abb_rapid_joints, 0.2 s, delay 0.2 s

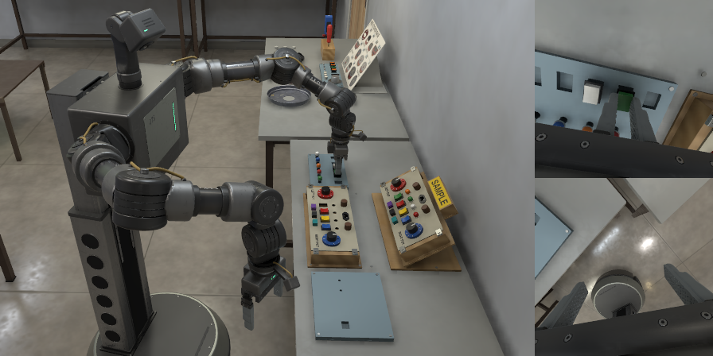R joints 115 46 -125 96 -72 15 -25, 535 -404 179, 0 0 -100, -32 -95 0, 110. L joints 93 38 -124 62 -62 16 -50, 604 453 44, 0 0 -100, 22 -98 0, 18. Torso joints 737. Camera 739 -1207 1069, -20 82 -54, 97 24 0
T_ROB_R: MoveAbsJ [114.8,46.3,-125.0,95.5,-71.9,14.9,-24.5], vmax, fine, tool0;
T_ROB_R: g_MoveTo 110.0;
T_ROB_L: MoveAbsJ [93.2,38.2,-124.1,62.4,-62.0,16.5,-49.6], vmax, fine, tool0;
T_ROB_L: g_MoveTo 18.3;
Set_torso [737.1];

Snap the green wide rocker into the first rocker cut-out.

T_ROB_L: MoveAbsJ [99.8,39.4,-122.5,67.9,-68.1,16.6,-47.5], vmax, fine, tool0;
T_ROB_L: g_MoveTo 0.3;
